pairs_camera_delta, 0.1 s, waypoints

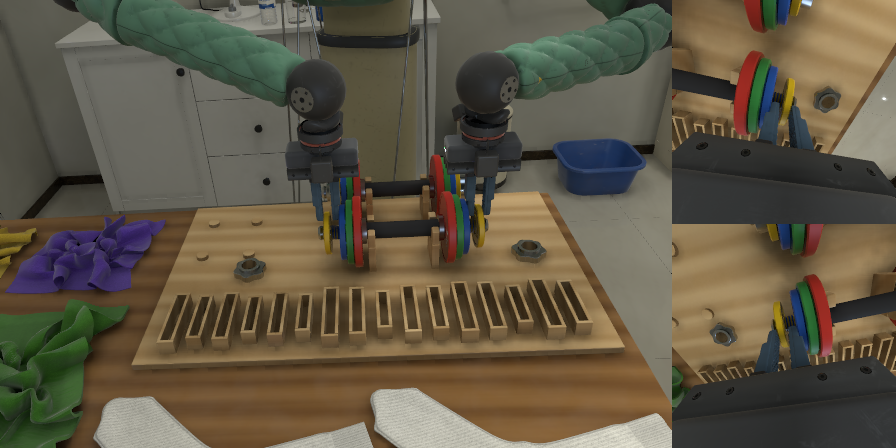R -14 -20 958, 7 84 54, 100 -5 -5, 15. L 232 -29 948, 7 84 54, 100 -5 -6, 15. Camera 613, -7 -84 -54

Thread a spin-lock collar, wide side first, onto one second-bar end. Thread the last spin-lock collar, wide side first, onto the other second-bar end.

R: position x=-6 y=-10 z=-6 rotation rx=+0.1 ry=+0.4 rz=+0.1 grip=+3 | L: position x=-1 y=-12 z=-7 rotation rx=+0.1 ry=-0.5 rz=+0.1
